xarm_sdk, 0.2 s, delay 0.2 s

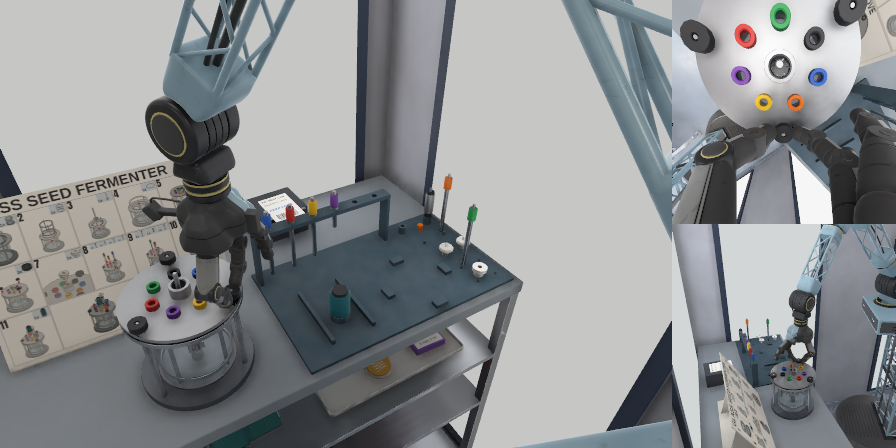R 553 371 196, 3 -1 -100, 93 -36 3, 19, tips 0 -22 174, 30 95 176, 0 20 177, -30 94 176. Camera 2 285 690, 81 -12 -58, -16 -99 -1
arm.set_servo_cartesian([553.2, 370.8, 196.0, 178.2, -0.2, 68.9])
arm.set_gripper_position(106)
arm.move_thumb(0.0, -22.5, 174.3)
arm.move_index(30.3, 94.9, 176.5)
arm.move_middle(0.0, 19.8, 177.3)
arm.move_ring(-30.3, 94.5, 175.8)

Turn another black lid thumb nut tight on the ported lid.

arm.set_servo_cartesian([552.9, 369.5, 195.8, 178.2, -0.2, 60.5])
arm.set_gripper_position(20)
arm.move_thumb(0.0, 9.7, 158.1)
arm.move_index(30.3, 94.6, 176.7)
arm.move_middle(0.0, -30.5, 145.7)
arm.move_ring(-30.3, 94.6, 175.7)
